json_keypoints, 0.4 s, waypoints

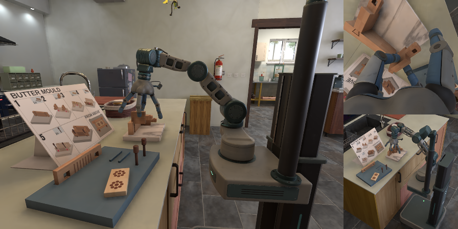R 501 -77 129, 14 5 -99, -2 100 4, 13, tips 0 -15 157, 97 0 156, 0 18 157, -97 0 156. Base. Camera 283 723 323, 8 -97 -24, -100 -8 0
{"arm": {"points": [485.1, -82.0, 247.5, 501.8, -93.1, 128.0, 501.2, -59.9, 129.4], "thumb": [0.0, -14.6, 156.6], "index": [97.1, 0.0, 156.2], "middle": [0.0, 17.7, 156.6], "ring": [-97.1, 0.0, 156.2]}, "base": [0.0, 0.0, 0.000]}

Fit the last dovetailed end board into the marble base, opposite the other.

{"arm": {"points": [485.2, -81.8, 236.6, 501.9, -86.3, 117.4, 501.5, -66.3, 118.3], "thumb": [0.0, 3.6, 145.7], "index": [97.0, 0.0, 156.3], "middle": [0.0, -12.1, 136.8], "ring": [-97.0, 0.0, 156.3]}}
